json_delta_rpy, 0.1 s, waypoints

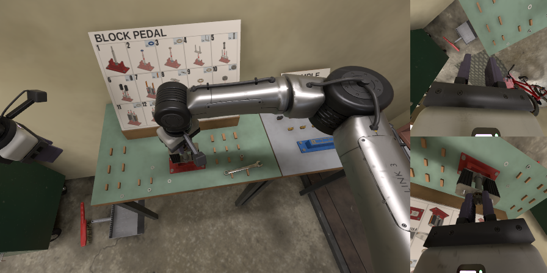R 471 20 143, 0 0 -100, -57 82 0, 17. L 471 346 203, 13 -11 -98, -65 -76 0, 31. Base. Head -8 60. Camera 226 -10 605, 49 -7 -87, -14 -99 0

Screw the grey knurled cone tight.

{"right": {"position": {"x": -0.3, "y": -0.1, "z": 0.3}, "rotation": {"roll": 0.0, "pitch": 0.0, "yaw": -17.0}, "grip": 0.15}, "left": {"position": {"x": 0.2, "y": -0.2, "z": -0.8}}, "base": {"forward": 0.1, "left": -0.1, "turn_left": 0.1}}
